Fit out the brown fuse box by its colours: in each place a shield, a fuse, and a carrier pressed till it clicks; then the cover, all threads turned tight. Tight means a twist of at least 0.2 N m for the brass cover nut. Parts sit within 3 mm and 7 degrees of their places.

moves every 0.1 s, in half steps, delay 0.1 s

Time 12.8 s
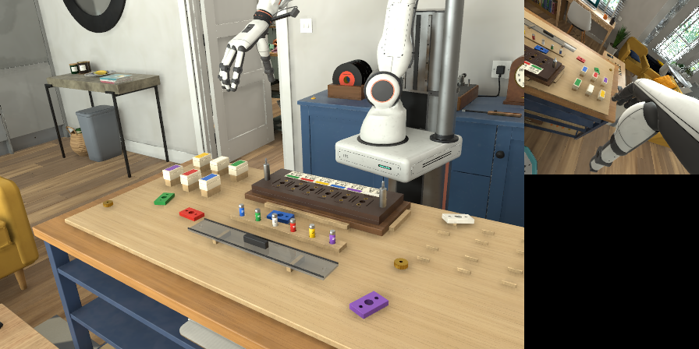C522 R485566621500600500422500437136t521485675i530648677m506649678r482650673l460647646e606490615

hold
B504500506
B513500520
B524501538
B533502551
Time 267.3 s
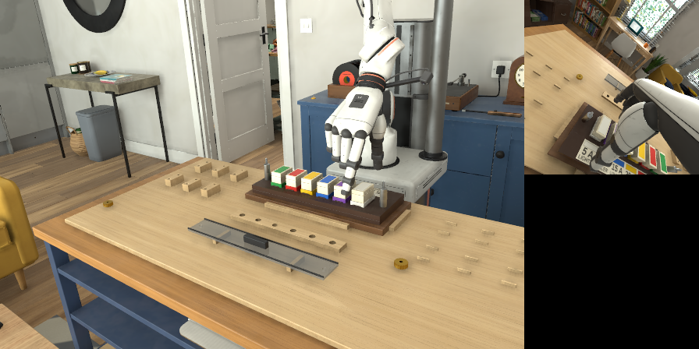C522 R549599487500600500439500421099t521484675i521648676m509562607r486557594l469555585e583502613

R496498501t500503501i500498501m500500498
R484496496t500508502i500493502
R470494486t500511502i500487502
R451492475t500512501i500485501
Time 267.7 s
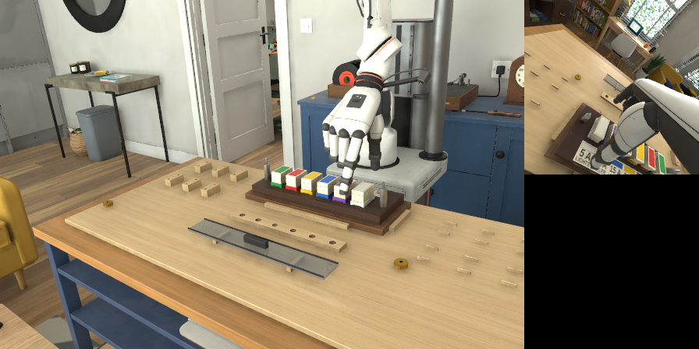C522 R546599485501600500439500421087t521492677i522639678m509562605r486557594l469555585e583502611

R430488466t500510500i500489500
R419486460500502502500t500508499i500490499
R413486459t500508499i500490499
R409490457t500510500i500489500
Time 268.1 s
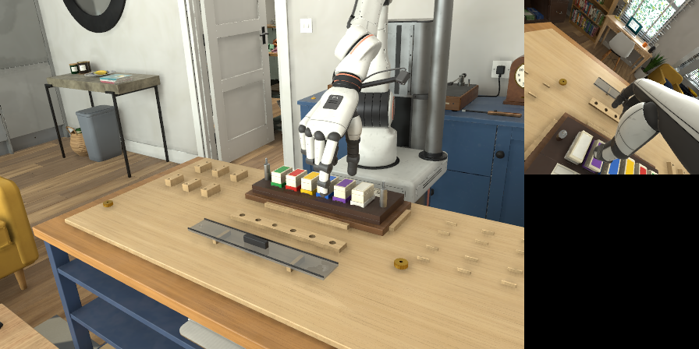C522 R529596477501600501439501421066t521505677i522623678m509562605r486557594l469555585e579501599

R409496457t500511500i500487495
R409504457t500511500i500487489
R409510457t500509498i501488482
R411518457t500509493i502489484
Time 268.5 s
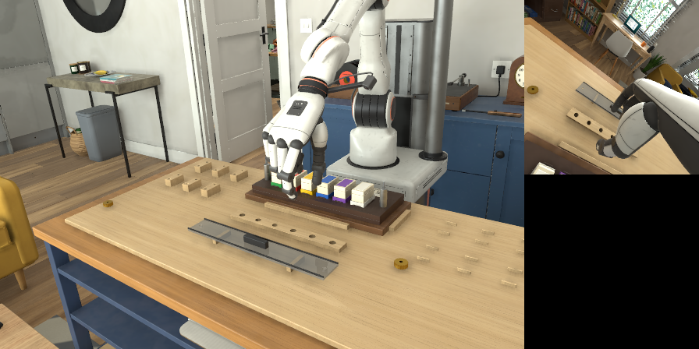C522 R510597467501600501439501421043t521519676i522605665m509562605r486557594l469555585e571504584

R413524457498502502500t500510485i502490491
R417530460t501508484i501497497
R419536462t501505488i501496500
R437550471t501507492i500497500
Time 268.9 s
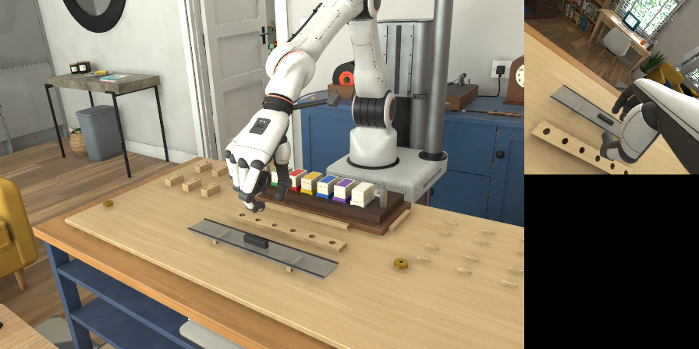C522 R491604458501600502438502421028t523530659i524597656m509562605r486557594l469555585e560510570

R460560480t501506498i499500500
R481552491t501506499i501494497m500500498r500500498l501500499
R494536499t500498499i500498500m500500501r499500500l501500500
R502518502t500500499i500499501m500500501
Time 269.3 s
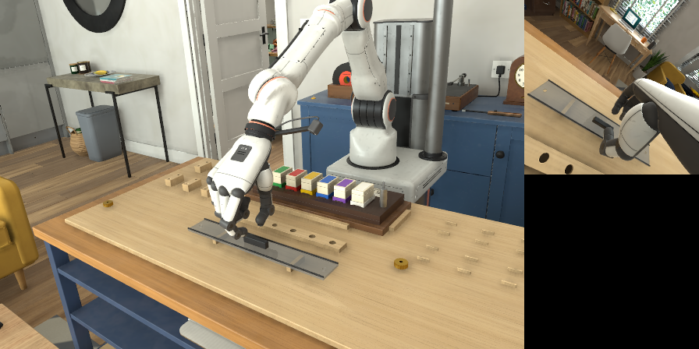C522 R485615455501600501438501422019t524536656i525592655m509562604r486557593l470555584e555514564

Rt501502499m500500501r500500501
Rt501512496i501490496m500500497r500500497l500501498
Rt500503500i500498500m500501500r501500500l500501500
R500498502t500502500i500499500m500500501l500500501
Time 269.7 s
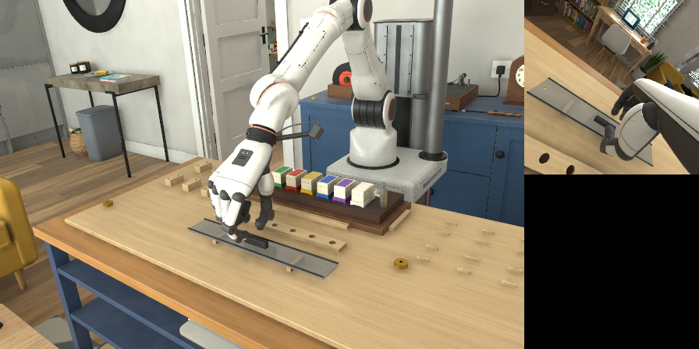C522 R485616455500600500438500422013t524542654i525589656m509562604r486557593l470556584e555514564

Rt501506499i501495499m500500498r500500498l501500498
Rt500502501i500499501m500500501r499500500l500499500
Rt501504499i501495499m500501500r499500499l500500499
Rt500498501i499503501m500500502r500500502l500500502
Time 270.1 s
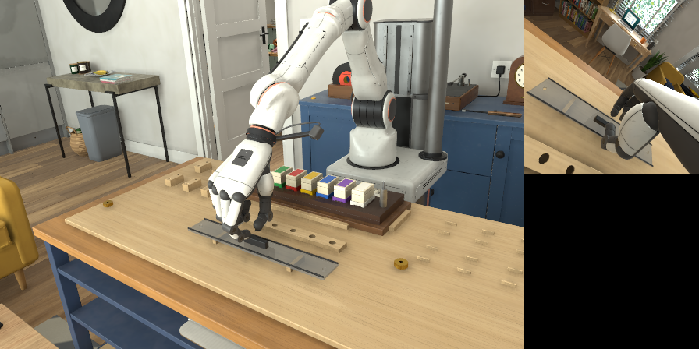C522 R485616455500600500438500422008t525545654i525587656m509562604r486557593l469555583e555514564

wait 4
R502498502
hold
R502496502
hold
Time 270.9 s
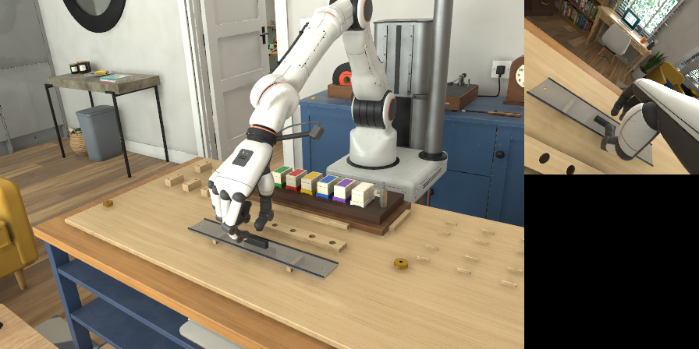C522 R485616455500600500438500422010t525544654i525589656m509561605r486557594l469556585e555514564

hold
R506512499
R510526497
R508530499
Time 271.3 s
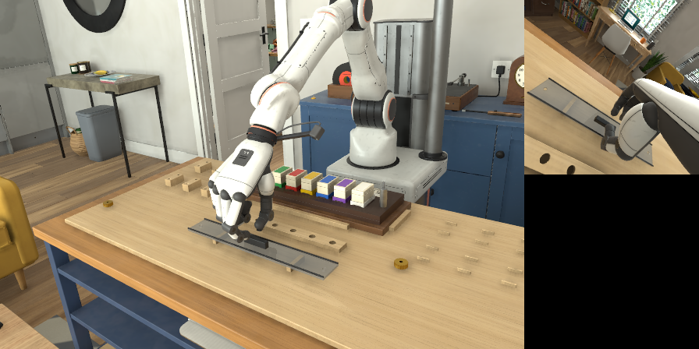C522 R486617454500600500438500422010t525544654i525589656m509561605r486557594l469556585e555514563

R502522500
R500512502
hold
Ri500501501
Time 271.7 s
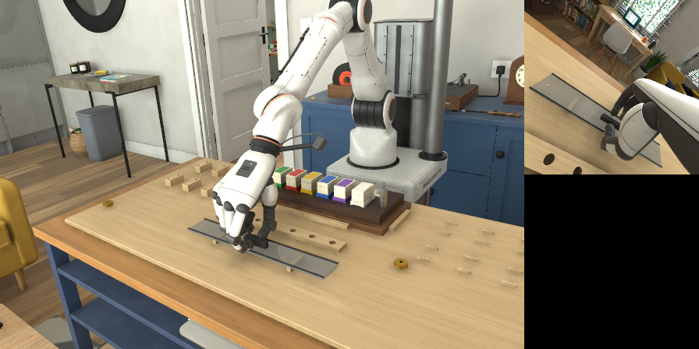C522 R487621454500600500438500422010t525544654i525589656m509561605r486557594l469556585e555515563

Rt500504500i500499501
Rt500506500i500496501
hold
Rt500498500i501496500
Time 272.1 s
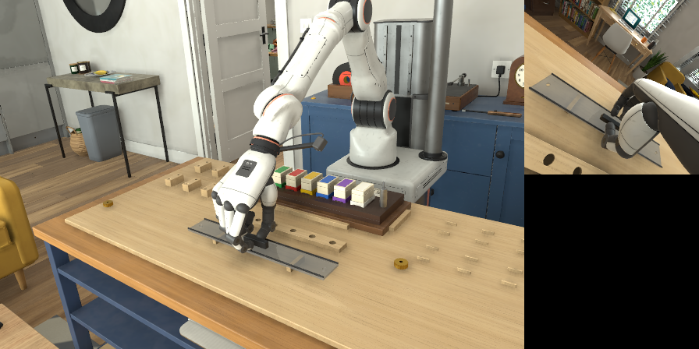C522 R487621454500600500438500422005t525548655i525586656m509561605r486557594l469556585e555515563

Ri501495500
R502502502
Ri500496500
Ri500496500
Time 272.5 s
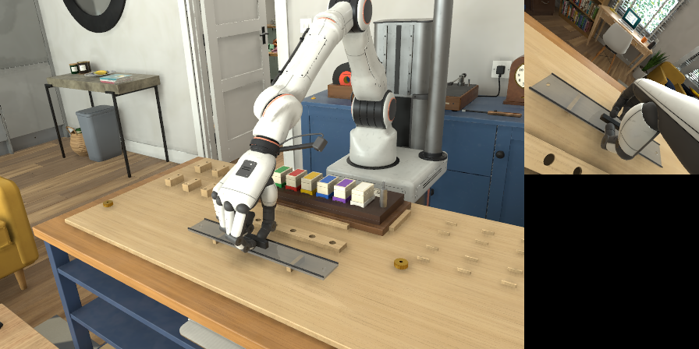C522 R487622454500600500438500422005t524545654i526581656m509561605r486557594l469556585e555515563

Ri500496501
Ri500496501
Rt500502500i500500499
Rt501507498i501496497m500501499r500500498l501500498
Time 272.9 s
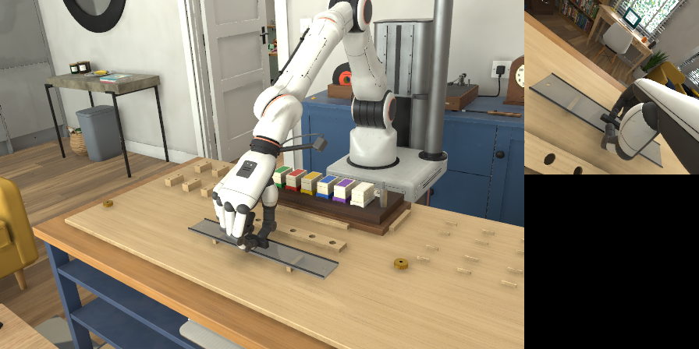C522 R487622454500600500438500422003t525545654i526578657m509561605r486557594l469556585e555515563

Rt501512496i502491495m500500496r500500496l501500496
Rt501516494i502486493m500500495r500500496
Rm500500495r500500496l501501496
Ri503487493m500500495r500500496l501501496
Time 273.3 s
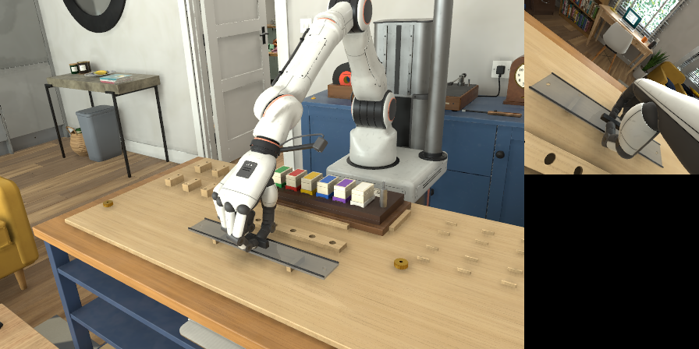C522 R487622454500600500438500422000t524549654i526577656m509562600r486557589l470556580e555515563

Rm500500496r500500496
Rm500500496r500501496l500501497
Rt501514494i501486492m500500496r500501496l500501497
Rm500500496r500501496l500501497
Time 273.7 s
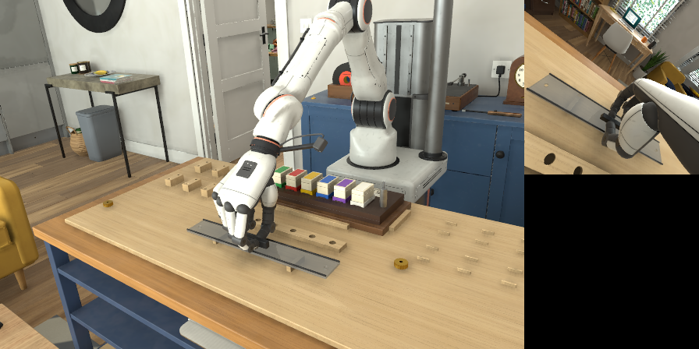C522 R487622454500600500438500422000t525550654i528577656m509562594r486558584l470558576e555515563

R500496502m500501496r499501497l500501497
R500494502
R500490502m500502498r499502498l500501498
R501484504
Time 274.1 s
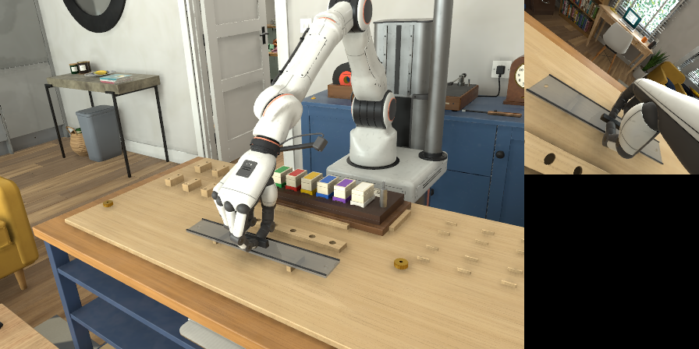C522 R487621454500600500438500422000t524550654i527577657m509564590r486559580l469559572e555515563

R510480514
R520476527498500500500t503514494r500502499
R534464545
R546452563498500502500
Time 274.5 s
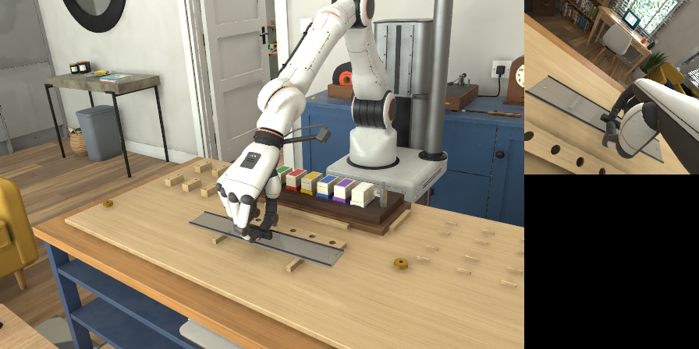C522 R491616460500600499438499422000t524550654i527577657m509564589r486561579l469559572e559510569

R553446570
R556444575500500500500
R558444577500502500500
R558444577
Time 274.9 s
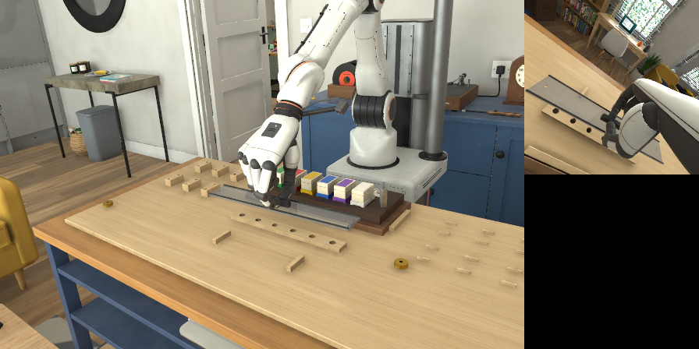C522 R504603477497600497437496422000t524550654i527577657m509564589r486561579l469559572e572503588

R558444577500500500500
R558444577
R561452579502500500500
R561464581502502500500
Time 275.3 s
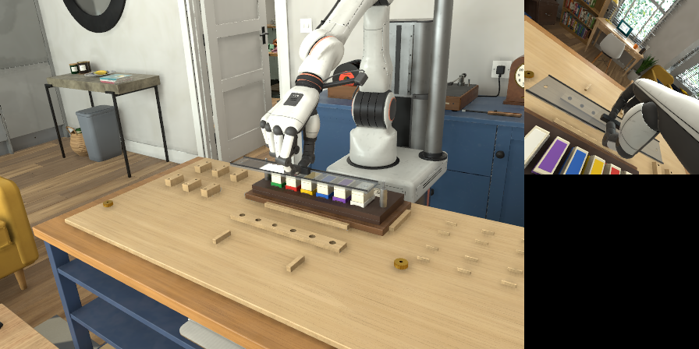C522 R515593491496600495437494422000t524550654i527577657m509564589r486561579l469559572e585502609

R558492577500502498500
R547516565500500498500
R531532541
R512532516
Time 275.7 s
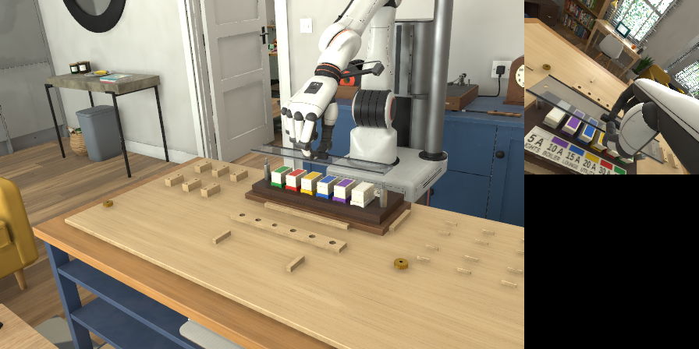C522 R526595505495600494437492423000t524550654i527577657m509564589r486561579l469559572e593505625

R502520502
R500506500
hold
hold
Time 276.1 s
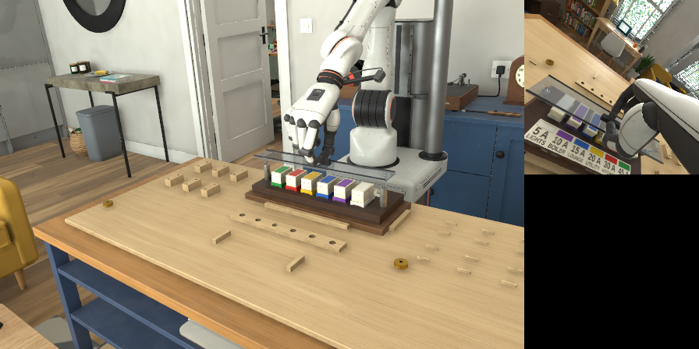C522 R526598505496600495437494423000t524550654i527577657m509564589r486561579l469559572e593505624

hold
hold
hold
R498500500
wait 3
